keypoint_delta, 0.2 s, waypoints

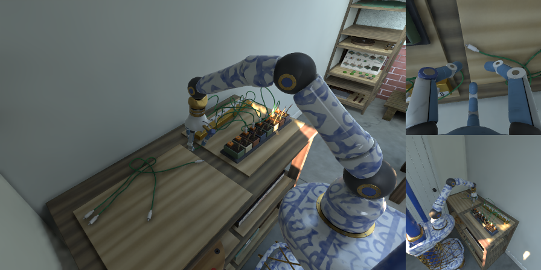R -49 593 683, -9 100 0, -98 -9 -15, 49, tips 0 -32 146, 28 16 146, -29 16 147. Base. Camera 1537, -2 63 78, 100 3 0

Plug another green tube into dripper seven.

R499539487503500500495498496t500500500i500500500m499501500 B500500500
